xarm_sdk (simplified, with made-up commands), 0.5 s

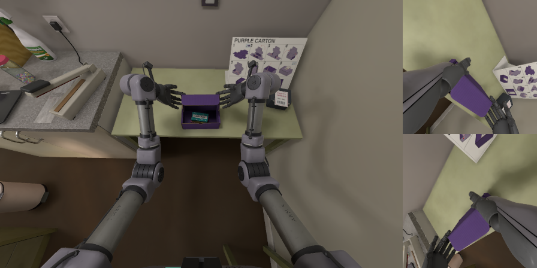R 647 -63 1028, 8 98 -19, 42 -21 -88, 18, tips 56 104 74, 27 120 118, 5 153 102, -20 141 101, -44 122 85. L 644 70 1027, 10 -97 -20, -42 -22 88, 17, tips 56 -103 74, 27 -118 118, 5 -154 102, -19 -138 103, -44 -122 85. Base. Head 0 66. Camera 220 0 1511, 41 0 -91, 0 -100 0
right.set_servo_cartesian([647.0, -62.8, 1027.5, -102.4, -25.3, 0.5])
right.set_gripper_position(158)
right.move_thumb(55.9, 103.7, 74.3)
right.move_index(27.5, 119.9, 117.6)
right.move_middle(5.0, 153.2, 102.3)
right.move_ring(-19.7, 140.7, 101.3)
right.move_little(-44.2, 121.6, 85.2)
left.set_servo_cartesian([644.4, 70.3, 1026.7, 102.7, -25.5, 0.4])
left.set_gripper_position(153)
left.move_thumb(56.1, -103.4, 74.4)
left.move_index(27.3, -117.8, 118.5)
left.move_middle(5.0, -153.6, 101.7)
left.move_ring(-19.4, -138.5, 103.2)
left.move_little(-44.3, -122.3, 85.2)
base.move(0.0, 0.0, 0.0)
head.move(0.0, 65.9)

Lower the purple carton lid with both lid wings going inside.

right.set_servo_cartesian([622.4, -63.1, 1012.6, -102.3, -31.4, 0.8])
right.move_thumb(55.8, 103.7, 74.3)
right.move_index(27.8, 119.9, 117.9)
right.move_ring(-18.8, 130.7, 110.1)
right.move_little(-43.9, 121.8, 84.8)
left.set_servo_cartesian([619.9, 69.3, 1011.9, 101.9, -31.3, 0.8])
left.set_gripper_position(161)
left.move_thumb(55.9, -103.8, 74.5)
left.move_index(27.4, -119.8, 117.9)
left.move_middle(5.0, -153.3, 102.3)
left.move_ring(-19.4, -136.6, 105.2)
left.move_little(-44.1, -122.3, 85.2)
